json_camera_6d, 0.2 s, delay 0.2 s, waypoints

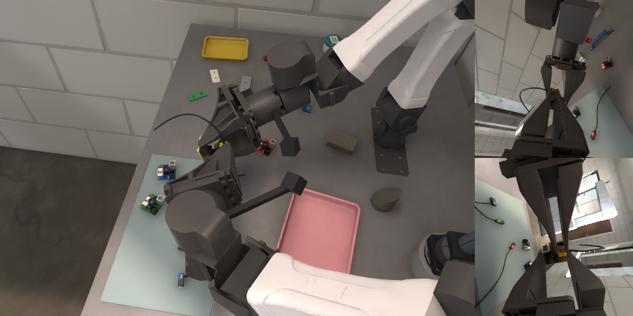R -46 -12 623, -91 42 -1, -29 -64 -71, 37. L -14 -11 590, -11 -70 70, 30 65 70, 8. Camera 661, 2 -60 -80
{"right": {"position": [-0.046, -0.012, 0.623], "rotation": [0.307, 0.641, -0.704, -0.286, -0.643, -0.710], "gripper": 0.037}, "left": {"position": [-0.014, -0.011, 0.590], "rotation": [0.949, -0.284, -0.138, 0.297, 0.653, 0.697], "gripper": 0.008}}

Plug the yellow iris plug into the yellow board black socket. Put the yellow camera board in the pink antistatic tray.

{"right": {"position": [-0.046, -0.012, 0.623], "rotation": [0.301, 0.638, -0.708, -0.287, -0.648, -0.706], "gripper": 0.027}, "left": {"position": [-0.015, -0.010, 0.589], "rotation": [0.949, -0.285, -0.136, 0.296, 0.654, 0.696], "gripper": 0.000}}
